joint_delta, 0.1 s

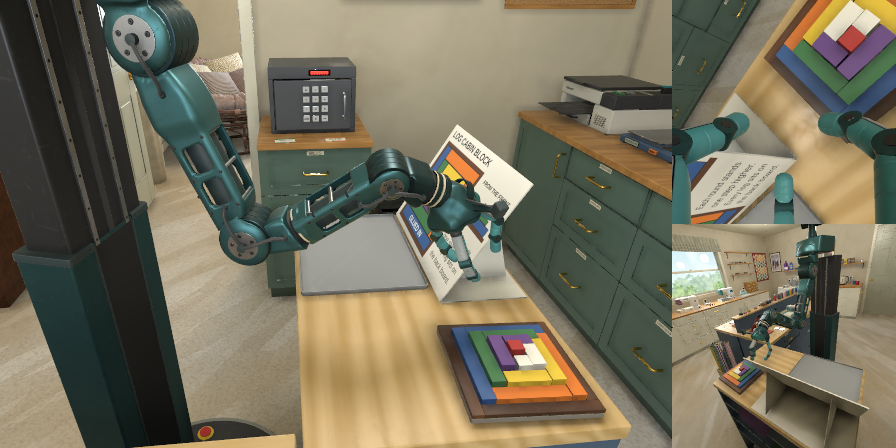R joints -3 15 111 21 -61 158, 593 80 157, 44 14 -88, -80 -39 -46, 68, tips 0 -43 153, 37 21 153, -37 21 153. Torso joints 752. Base. Camera 476 -660 589, -16 87 -46, 98 18 0

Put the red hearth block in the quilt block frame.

R442390582534644441501t500500500i500500500m500500500
